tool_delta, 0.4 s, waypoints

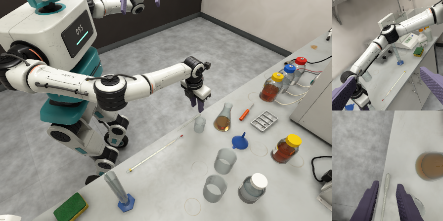R 129 661 595, 18 97 14, 63 0 -78, 35. L -106 281 771, -1 43 -90, -97 23 12, 128. Camera 747, -2 75 66, 100 2 0

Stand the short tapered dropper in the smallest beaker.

R502501514500500500489
